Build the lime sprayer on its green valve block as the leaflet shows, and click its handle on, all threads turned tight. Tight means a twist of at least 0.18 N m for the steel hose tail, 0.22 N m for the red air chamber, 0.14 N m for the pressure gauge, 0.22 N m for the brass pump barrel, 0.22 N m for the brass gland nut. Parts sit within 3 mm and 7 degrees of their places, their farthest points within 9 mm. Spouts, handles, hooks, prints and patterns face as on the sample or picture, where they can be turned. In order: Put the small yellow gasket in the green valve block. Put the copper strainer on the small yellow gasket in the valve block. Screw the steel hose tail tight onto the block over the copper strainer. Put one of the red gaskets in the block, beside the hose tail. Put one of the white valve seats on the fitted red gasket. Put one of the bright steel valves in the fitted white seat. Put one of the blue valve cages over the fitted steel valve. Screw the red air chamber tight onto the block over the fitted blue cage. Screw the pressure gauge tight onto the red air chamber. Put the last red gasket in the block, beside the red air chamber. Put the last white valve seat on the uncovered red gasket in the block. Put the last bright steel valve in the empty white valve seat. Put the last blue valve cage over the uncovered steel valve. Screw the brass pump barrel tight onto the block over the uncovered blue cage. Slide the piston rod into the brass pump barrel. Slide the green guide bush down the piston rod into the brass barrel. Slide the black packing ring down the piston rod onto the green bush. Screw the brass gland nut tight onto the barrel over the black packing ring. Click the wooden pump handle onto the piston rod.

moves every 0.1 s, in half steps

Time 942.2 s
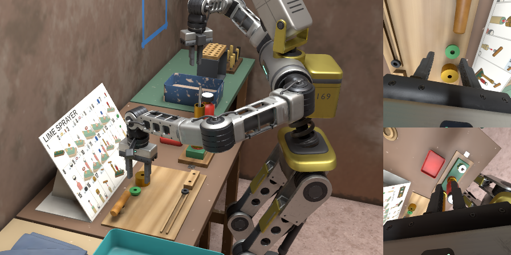C528 R514679720500600499589500545018e551641780 L470736607501600500408500540051e527669564

R489510600 L484516511499488502500
R490510591
R493508571 L498500499500500500500
R496504547
R497502524 L500500500
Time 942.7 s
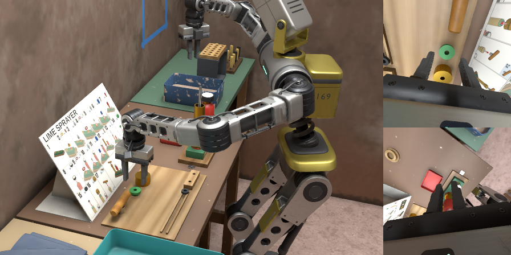C528 R513682741500600500589500545018e563650787 L467738608500600500406500535051e525670567

hold
hold
hold
L500522500
L500544500
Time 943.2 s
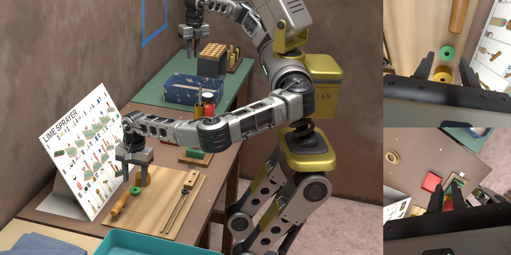C528 R512682742500600500589500545018e564650787 L468741608500600500406500535051e525671567

L500548500
L500536500
L500520500
hold
hold
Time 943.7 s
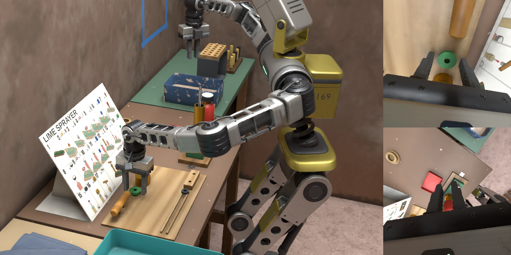C528 R512682742500600500589500545018e564650787 L468748608500600500406500535051e525675568

L500500500500500500481
hold
hold
L500500500500500500493
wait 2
L500492500
L500482500500498500500
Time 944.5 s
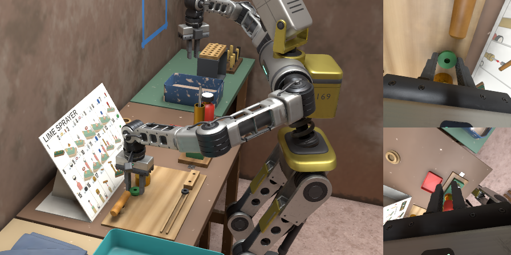C528 R512682742500600500589500545018e564650787 L468747608500600500406500535036e525675568

L505460508500486500500
L511440516500474500500
L523430531500468500500e498464492
L533430545500464500500
L538434552500462500500
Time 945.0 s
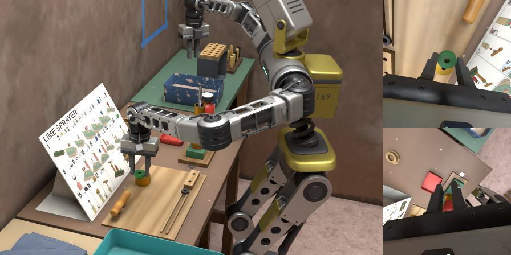C528 R512682742500600500589500545018e564650787 L472732614499600500401499513036e525667566

L540438553501462498500
L541438554501462498500
L541438554500462500500
L540438556500462500500
Re498500499 L540440556501462498500e486468522
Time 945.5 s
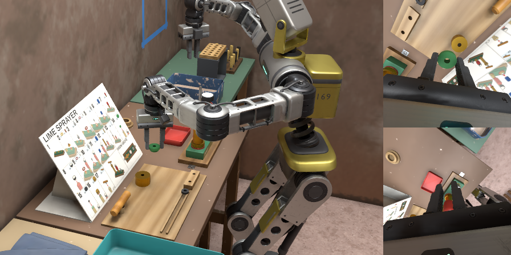C528 R512682742500600500589500545018e564650787 L483716629499600500402499478036e523661568

L540440556501462498500
L541438554500462500500
L540438553500462500500
L539438555500462500500
L540440556501462498500
